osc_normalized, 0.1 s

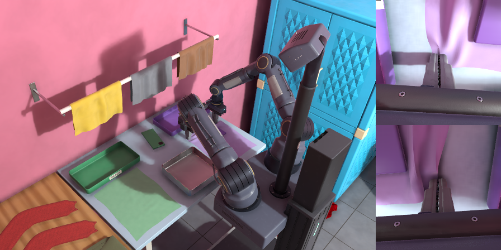R 564 -247 13, -1 0 -100, 100 2 -1, 2. L 565 -42 13, 0 -1 -100, -100 -2 0, 1. Base. Camera -486 996 1351, 54 -53 -65, -69 -72 2

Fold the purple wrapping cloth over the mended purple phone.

[-0.003, 0.005, 0.000, 0.000, 0.000, 0.000, 0.84, 0.000, 0.000, 0.000, 0.000, 0.000, 0.000, 1.00, 0.000, 0.000, 0.000]
